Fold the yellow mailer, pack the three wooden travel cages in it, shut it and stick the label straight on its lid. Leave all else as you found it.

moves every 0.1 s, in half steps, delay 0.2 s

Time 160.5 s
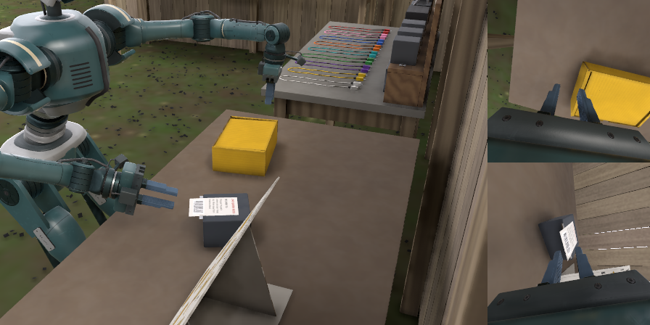C528 R461669507597525506525403502026e359615467 L519659644492600501480500402034e465610689

R538508504501500494493
R531500502
R523500501
hold
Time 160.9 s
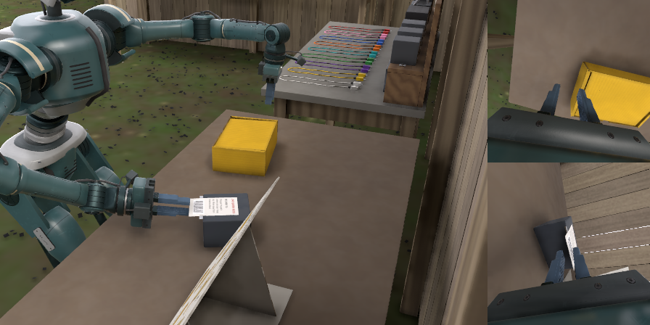C528 R469672508599514506514401501016e368619468 L519659644492600501480500402034e465610689

hold
R500500500
R500500500500500500484
hold
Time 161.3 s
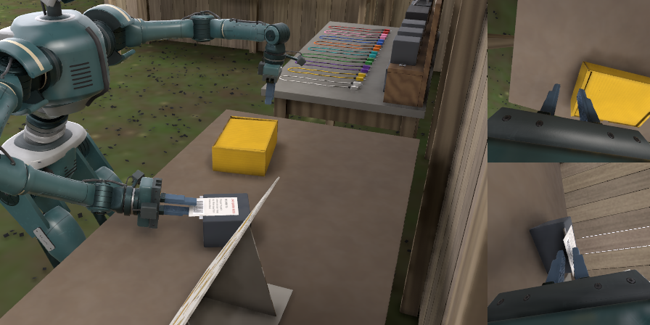C528 R471672508599514506514401501016e369619468 L519659644492600501480500402034e465610689

hold
hold
R500504500500500500500
hold
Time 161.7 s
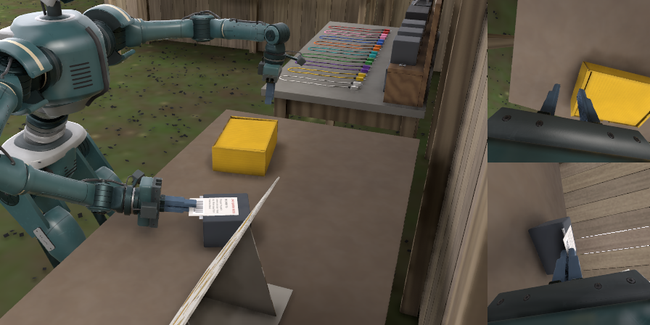C528 R471671508599513506513401501000e369619468 L519659644492600501480500402034e465610689

hold
hold
R497502500
R497494500
R490480500
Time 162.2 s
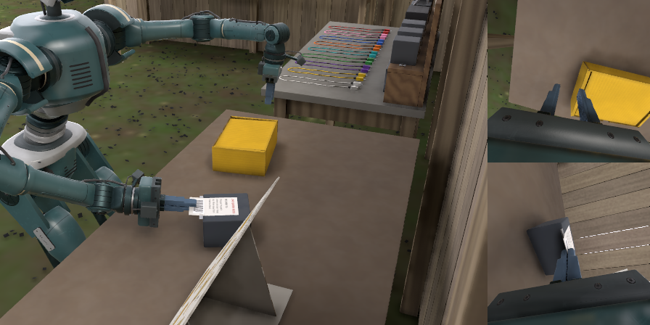C528 R471671508599512506512401501000e369620468 L519659644492600501480500402034e465610689

R485468504
R491452522500502500500
R503444548500502497500e514486499
R514454569499504496500e551498505
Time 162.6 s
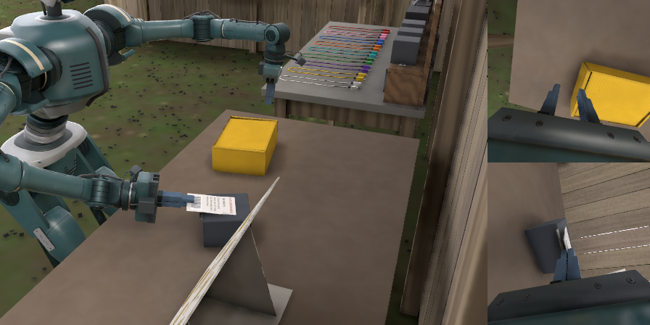C528 R470667509599514506514401501000e366618467 L519659644491600501480500402034e465610689

R521470579501504494500e578512514 Le499492498
R525484584502506496500
R526490585501506494500
R527498587501504494500
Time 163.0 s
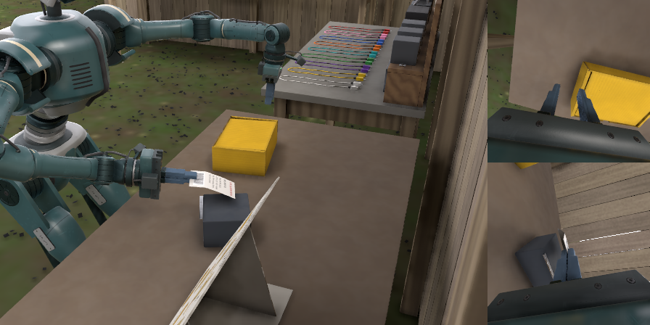C528 R473658523599510503510401500000e380618469 L519659644491600501480500402034e465609689

R529498586501504494500e596534548
R529498586501506494500e595534557
R527500587499506496500e588536564
R527502587499504496500e578534569
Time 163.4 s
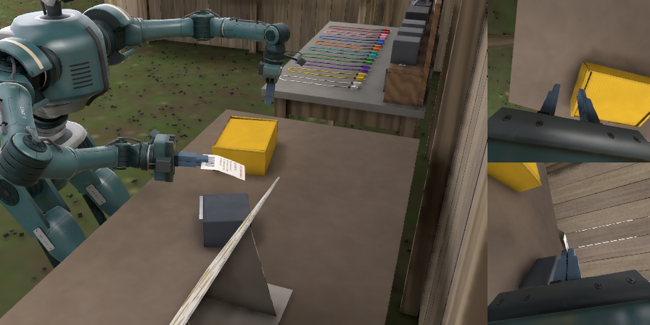C528 R479657542600507500507400499000e400626479 L519659644492600501480500402034e465610689

R529500586498504494500
R526496585496506495500
R524492587496506495500
R519486586496504498500e555514581
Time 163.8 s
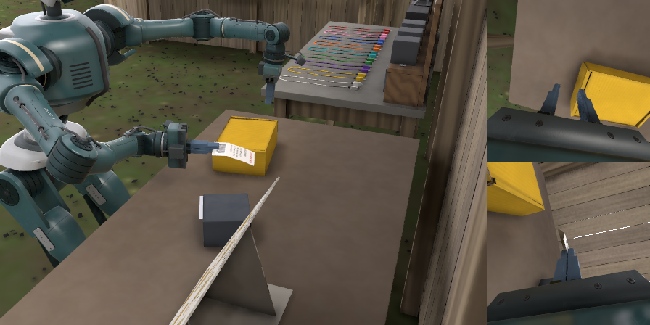C528 R485657560600503496503400500000e415634495 L519659644492600501480500402034e465609689

R514484586495506504500
R510484587497508510500
R507492587501508512500
R507496587504508512500
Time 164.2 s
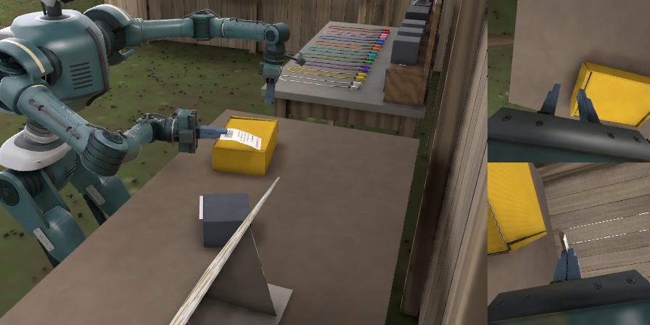C528 R489654579600503491503400503000e426637513 L519659644491600501480500402034e465609689

R510500587505510514500e524510599
R511504589505510514500e519506603
R509508586507508512500e510506600
R506514572506508511500
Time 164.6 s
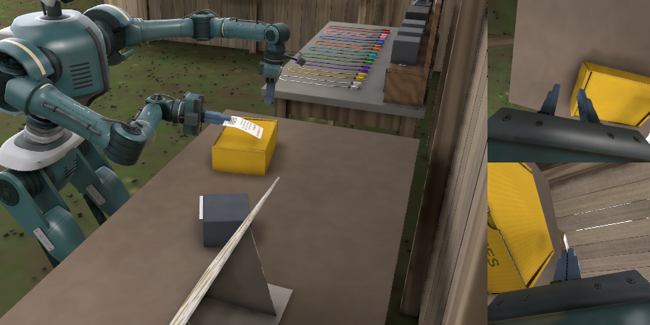C528 R490653597598513484513401500000e431640534 L519659644492600501480500402034e465609689

R505516554504506509500
R503510530
hold
hold
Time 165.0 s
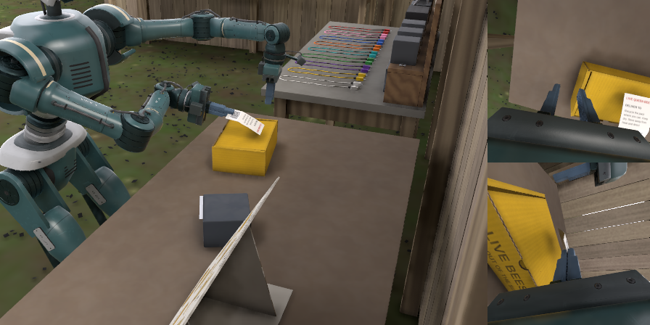C528 R492656611596521479520402496000e431641548 L519659644492600501480500402034e465609689

hold
R510508503 L497500482
R518518504500498500500 L493500463
R512524503 L490500443
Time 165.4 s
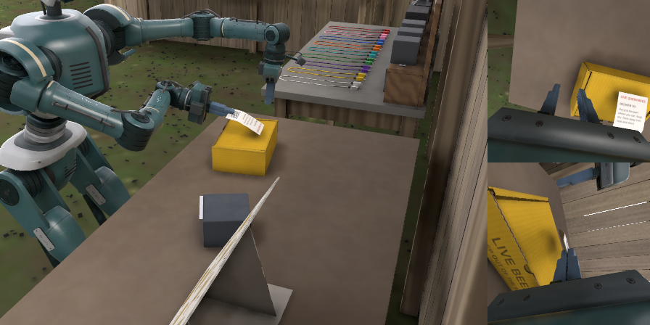C528 R492656612596521480520402496000e430641548 L519659644491600501480500402034e465609689

R501524502 L487500432
R494526502 L486500428
R492528503 L486500428
R491526502 L486502428501500502500
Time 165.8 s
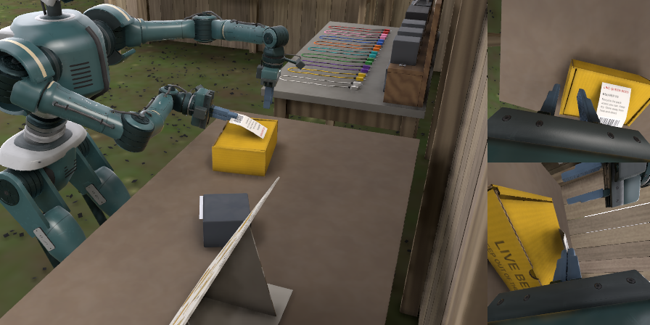C528 R494661612596521480520402496000e429643549 L517659631492600501480500402034e468610682

R493524500 L486506428
R496520501 L487518432e512502456
R498516501 L487528440
R498508501 L488534457
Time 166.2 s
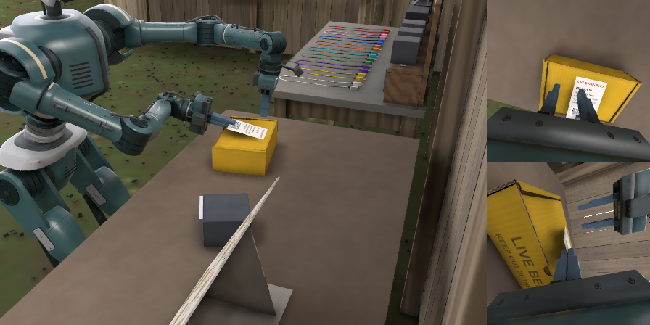C528 R492667613596521481520402496000e428646550 L514660616491600502480500402034e471611672

L491538472
L496534488
L499528496
L501520502
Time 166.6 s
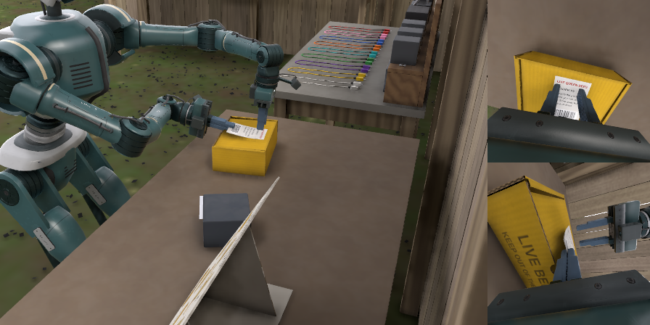C528 R492668613596521481520402496000e428647550 L512667608491600502480500402034e472613668

L501516502
L500510500
hold
L501510502500500500500
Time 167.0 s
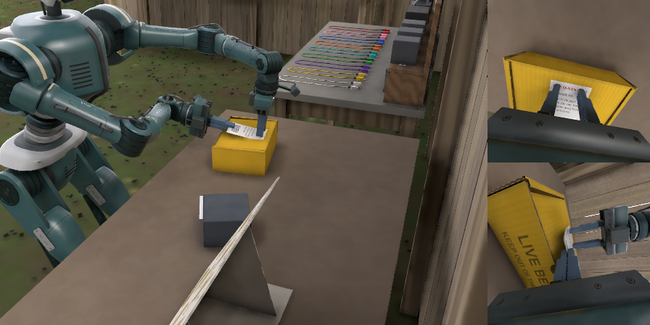C528 R492668613596521481520402496000e428646550 L512670608491600502480500402034e472615667

hold
R500500500500500500514
R499496498
R499494498 L501508502
R494494499
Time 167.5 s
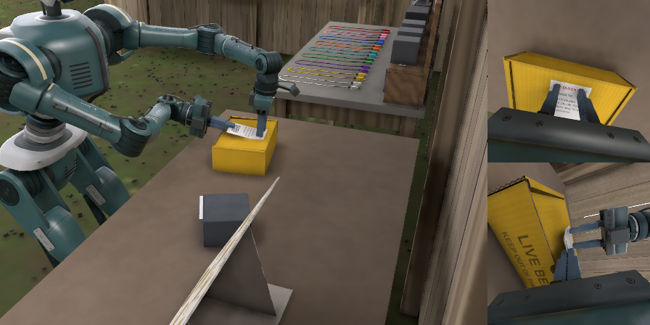C528 R492668613596520481520402496005e428646550 L512670608492600502480500402034e472615667

R490496500
R480498503
R468500507500500503500e498502504
R458502511501500512500e498502504
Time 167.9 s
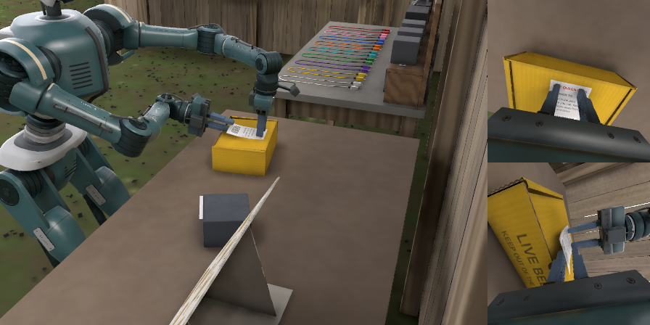C528 R491667613596521481520402496014e428646549 L512670608492600502480500402034e472615667

R458510511504500522500e495508504
R472532506507500530500e491516502
R488554501508502534500e489518498
R506554498507502530500
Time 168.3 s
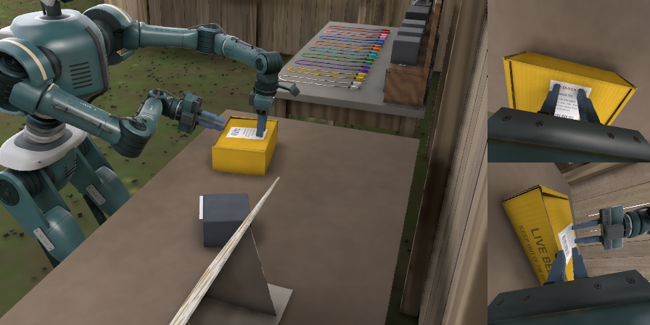C528 R482668615593531481531405494014e427648550 L512670608492600502480500402034e472615667

R513540498505500524500 L498508501
R513530498 L488508504
R512514496499500506500 L475508506
L459510508
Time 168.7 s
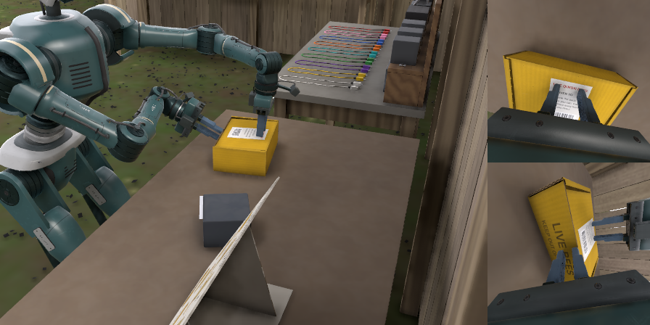C528 R482677615586549483548413490014e425650550 L511671608492600502480500402034e472615668

R505506496 L446510511
L432510513
L428510516e487502542
L434510515e487500537
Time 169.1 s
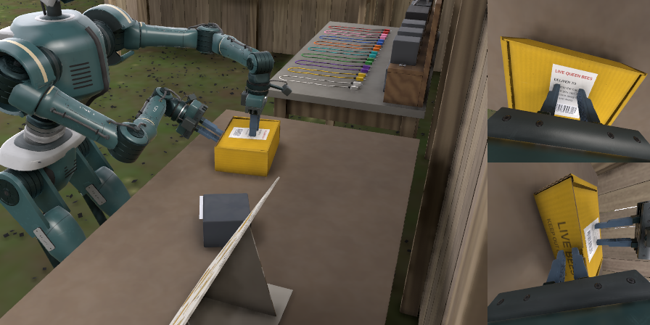C528 R482678615585550483549413490014e425651550 L503671609493600502480500402034e470616675

R503498498501500502503 L442506513
R490482490502500509503 L460492507
R476466481504500515507 L479472508
R470464463505500516500 L494444522
